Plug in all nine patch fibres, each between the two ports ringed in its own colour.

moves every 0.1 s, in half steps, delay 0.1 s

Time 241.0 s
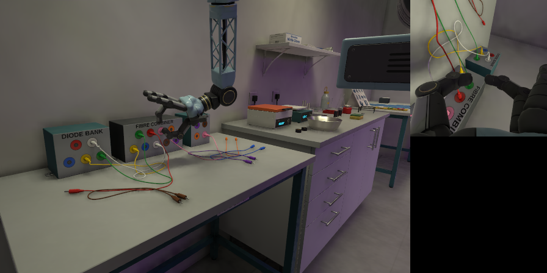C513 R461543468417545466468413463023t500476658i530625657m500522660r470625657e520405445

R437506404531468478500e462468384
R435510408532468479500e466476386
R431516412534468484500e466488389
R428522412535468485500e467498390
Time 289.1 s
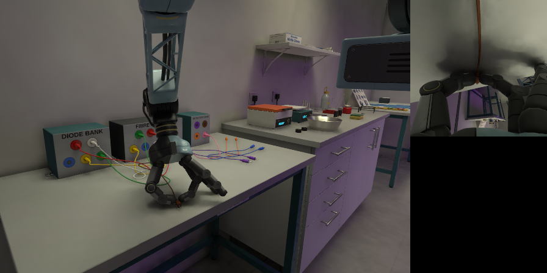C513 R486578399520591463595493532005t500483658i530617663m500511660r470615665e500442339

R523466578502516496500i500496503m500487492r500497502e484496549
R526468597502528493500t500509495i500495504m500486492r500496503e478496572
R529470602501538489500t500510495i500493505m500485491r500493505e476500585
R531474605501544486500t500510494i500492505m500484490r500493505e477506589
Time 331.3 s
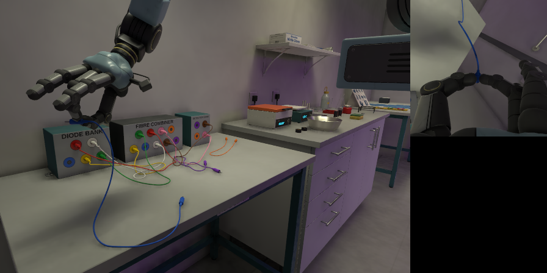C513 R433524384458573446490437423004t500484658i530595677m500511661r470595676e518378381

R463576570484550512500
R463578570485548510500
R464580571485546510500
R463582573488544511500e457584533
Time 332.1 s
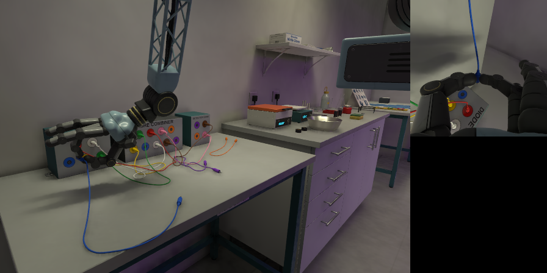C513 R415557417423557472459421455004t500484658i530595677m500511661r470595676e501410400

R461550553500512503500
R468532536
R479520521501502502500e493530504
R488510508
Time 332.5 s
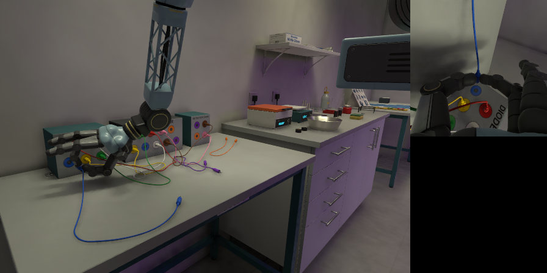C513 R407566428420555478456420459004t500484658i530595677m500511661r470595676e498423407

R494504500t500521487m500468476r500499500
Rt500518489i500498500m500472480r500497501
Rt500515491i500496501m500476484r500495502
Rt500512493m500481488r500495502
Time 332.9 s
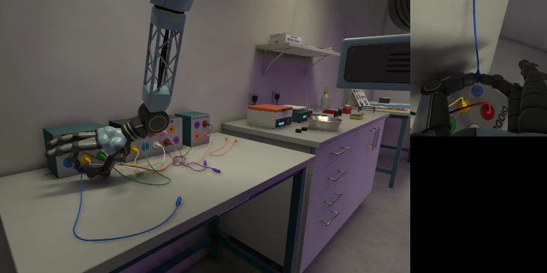C513 R406567428419555478457420459004t500484659i530594677m500511661r470593677e497425406

Rr500499500
Ri500516492r500517491
Ri500521489r500521489
Ri500520488r500521489
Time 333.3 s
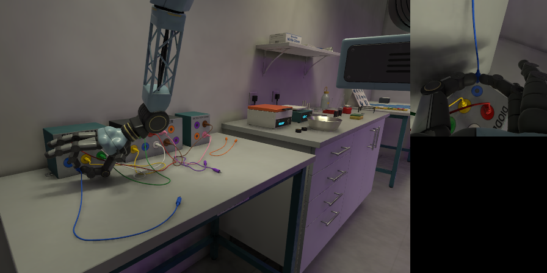C513 R406567428419555478457420459004t500484659i530598675m500511661r470598675e497425406

Ri500519486r500519487
Ri500516488r500516488
Ri500510492r500513489
Ri500506495
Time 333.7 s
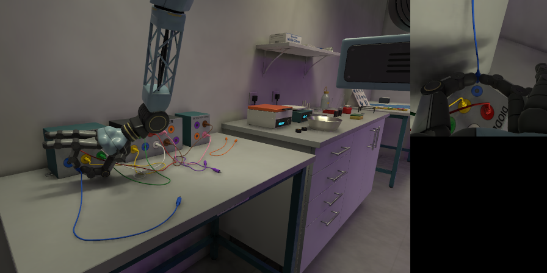C513 R406567428419555478457420459004t500484659i530622659m500511661r470621660e497425406

Ri500503498r500503497
hold
hold
R494500508497498503500
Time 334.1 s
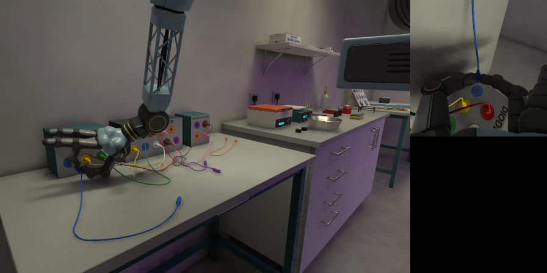C513 R406567428419555478457420459004t500484659i530626655m500511661r470626655e497425406

R486500518494498508500
R480500526492498509500
R476498527492498507500
R479498524495498504500
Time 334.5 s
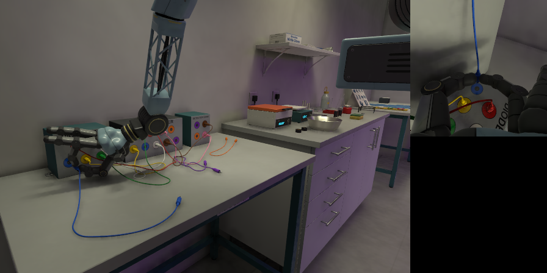C513 R403567432417550475461416462004t500484659i530626655m500511661r470626655e497429410

R483500520
R485500516
R488500511
R489500509
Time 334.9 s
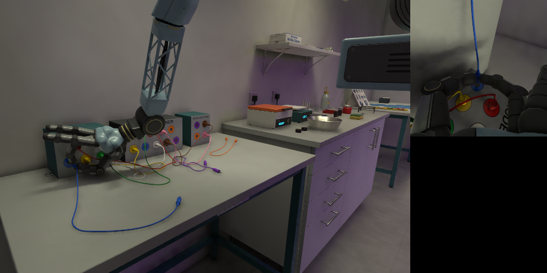C513 R399567436417549474462415462004t500484659i530626655m500511661r470626655e498432414

R492500509
R495498507
hold
hold
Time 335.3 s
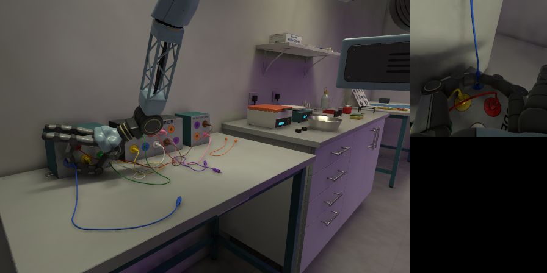C513 R398567437417549474462415462004t500484659i530626655m500511661r470626655e498433415

hold
hold
hold
hold
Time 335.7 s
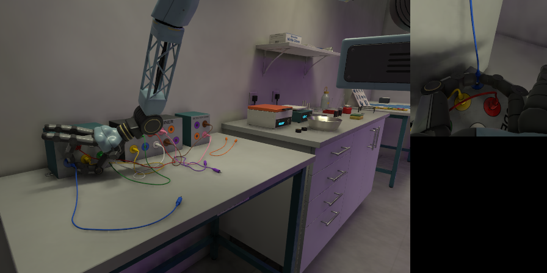C513 R398567437417549474462415462004t500484659i530626655m500511661r470626655e498433415

R498500501501500502500
R497502503503502503500
R494502505
R492500509501500502500
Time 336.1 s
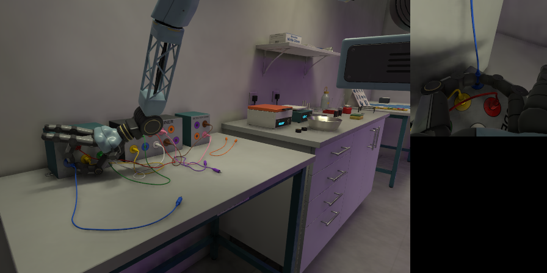C513 R397567437416548475463415462004t500484659i530626655m500511661r470626655e498433415

hold
hold
hold
R498500501501502502500t500502499i500498501m500502499r500499501
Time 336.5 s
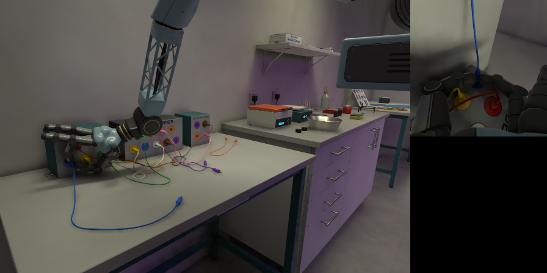C513 R397567438416548475463415462004t500484659i530626655m500511661r470626655e498434415

R498502501t500498499m500506499
R500502500501502502500t500497499i500499501m500508499
R500500497501502502500t500496499
R500500497501502502500m500502500
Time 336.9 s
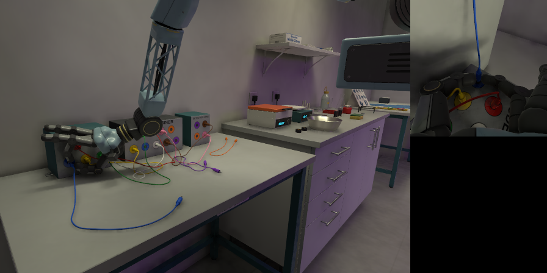C513 R397568438415548477463416461011t500482658i530625656m500517660r470625656e497434415

R502500496t500497499
R512500489499498498500t500499500
R521498479497496497500t500500501m500499500
R524500473497498497500t500501501
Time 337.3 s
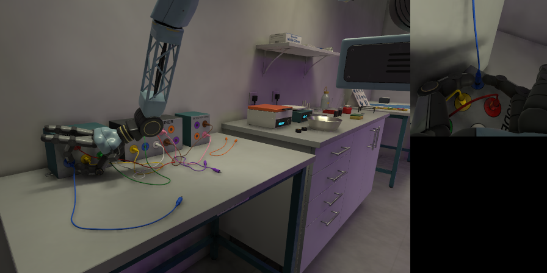C513 R398568437415548477463416461014t500480657i530625657m500517660r470625656e497434414

R520502474497502500500
R512502487
R505500496
hold
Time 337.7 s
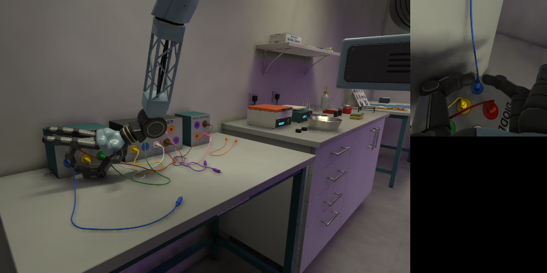C513 R401568432415548477462415463013t500481658i530625657m500517660r470625656e497431412

hold
Rt500501500m500498500
Rt500505500m500495500
hold
Rm500495500
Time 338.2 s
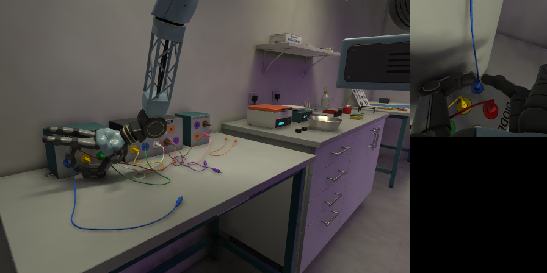C513 R401568432415548477462415463010t500482658i530625657m500515660r470625656e497431412

Rt500504500m500495500
Rt500504500m500495500
Rt500504500m500495500
Rt500504500m500495500
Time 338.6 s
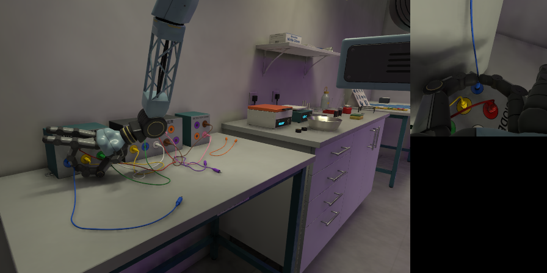C513 R401568432415548477462415463000t500487658i530625657m500509660r470625656e497431412

Rt500504500m500495500
R498500504t500505499m500494499
R494498508t500504497i500499501m500493496r500498502
R488498513t500504497i500496503r500496504e499506498
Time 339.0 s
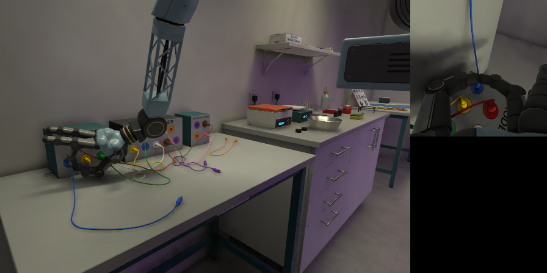C513 R401568433415548477462415463000t500489659i530625657m500508662r470625656e497431413

R485498516i500496504m500493495r500496504
R486500515i500496504m500493496r500495504
R491500514t500504498i500497503
Ri500498501m500492496
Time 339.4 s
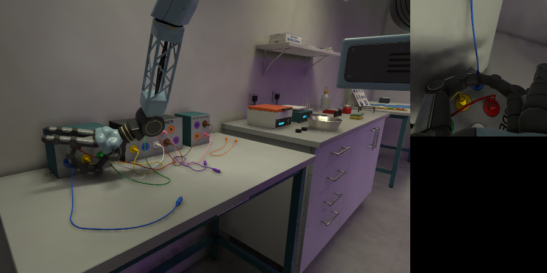C513 R399567436415548477462415463000t500489658i530621660m500507660r470620661e497432413

R494502502t500505498m500491496r500498502
Rt500505497r500497502
Rt500506497i500503498m500490495r500497503
Ri500504497m500489495r500497502
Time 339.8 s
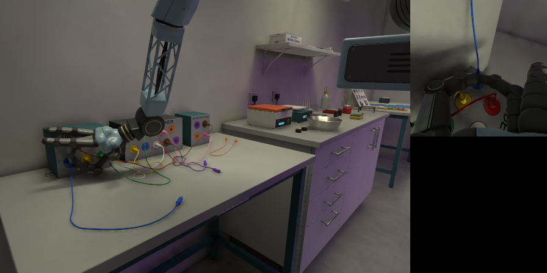C513 R398567437415548477462415463000t500489658i530615665m500507660r470617663e497433414

Ri500505496m500490495
R499502498501502502500t500502498i500505496m500496497r500502498
R499500498501504502500t500495500i500505496m500505499r500507494
R499500498503504500500t500492500i500505496m500509500r500509492
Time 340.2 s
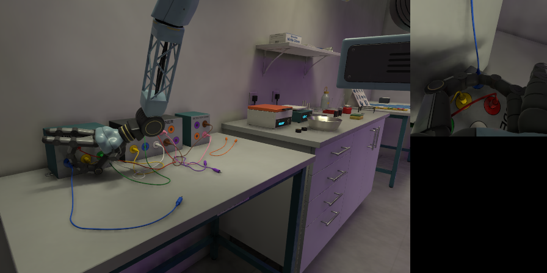C513 R399567437415547478462415463000t500489658i530619662m500507660r470616664e497433414

R499500498t500492501i500505496r500507494
R500500497501502502500t500492501m500506501
R505502496
R509502489499496498500t500499500i500502498
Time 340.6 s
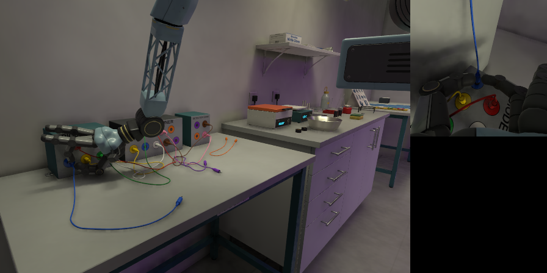C513 R398567436414547480462415463011t500481658i530623659m500516660r470624657e497432412

R514502482497494497500
R514502480497496497500
R511504482i500503497
R505500490
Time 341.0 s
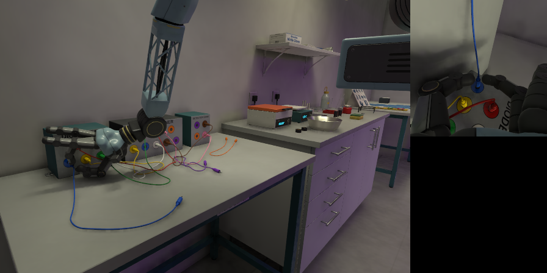C513 R401568433415548477462415463012t500480658i530622659m500516660r470624657e497431412

hold
R500500500
hold
hold
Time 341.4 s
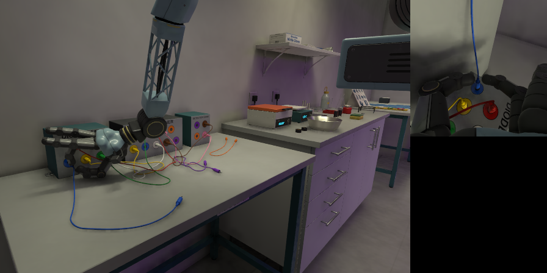C513 R401568432415548477462415463012t500481658i530622659m500516660r470624657e497431412

Rt500501500i500502498m500499500
Rt500504500m500496500
Rt500505500m500495500
Ri500503497m500495500
Rt500504500m500495500
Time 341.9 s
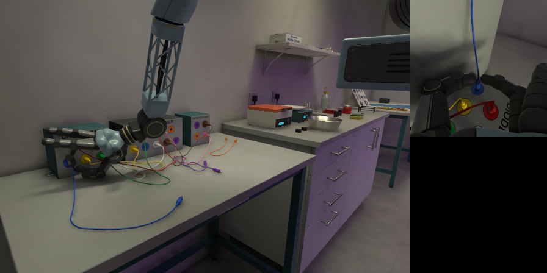C513 R401568432415548477462415463005t500484658i530621660m500513660r470624657e497431412

Rt500504500m500495500
Rt500504500m500495500
R497498503t500504500m500495500
R494498508t500500499m500498499
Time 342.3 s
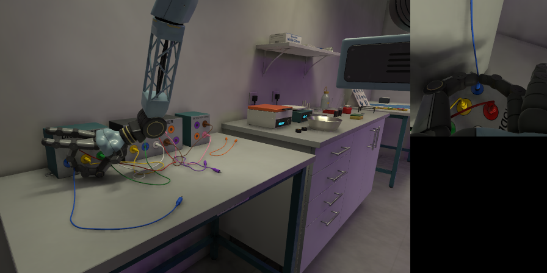C513 R401568432416548477462415463000t500487658i530621661m500509661r470624657e497431412

R489498515t500509494i500502499m500484489r500497503
R486500518t500517488i500498502m500472478r500494505
R486498518t500522484i500494505m500467472r500493506
R489500512t500520486i500492506m500469475r500492506
